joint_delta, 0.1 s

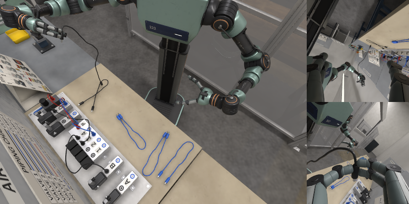R joints 20 70 83 154 -104 -30, 416 -372 1307, -9 99 -13, 68 16 71, 5, tips 0 -17 129, 12 6 131, -12 6 133. L joints -14 51 116 -62 86 27, 302 187 1061, -23 -91 -35, 93 -10 -36, 126, tips 0 75 145, 12 -74 147, -12 -74 147. Torso joints 803. Base. Camera 833 212 1780, -48 -18 -86, -39 92 2

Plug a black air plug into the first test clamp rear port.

R500500500500500500495t500516491i500488493m500484490 B500500500
